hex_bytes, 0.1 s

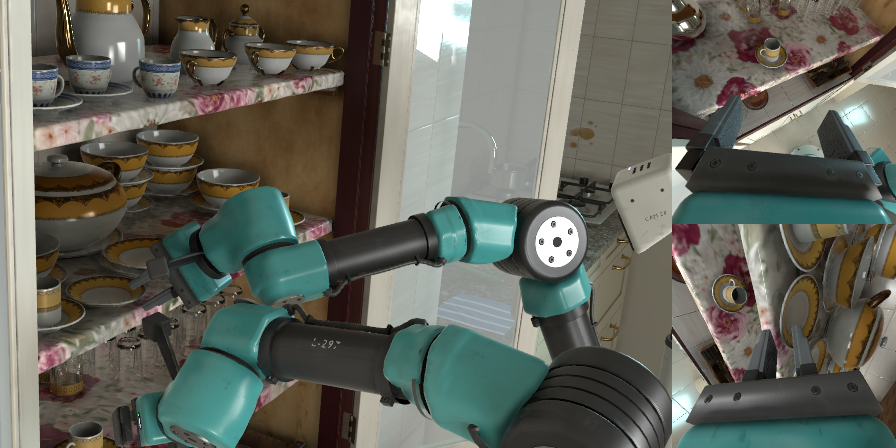R -214 468 1178, -75 61 25, -58 -79 19, 22. L -160 557 991, -36 54 76, 90 -1 43, 94. Camera 1815, 2 29 96, 100 -7 0

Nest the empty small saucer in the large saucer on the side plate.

807814836800800800C3A800800800800800800000
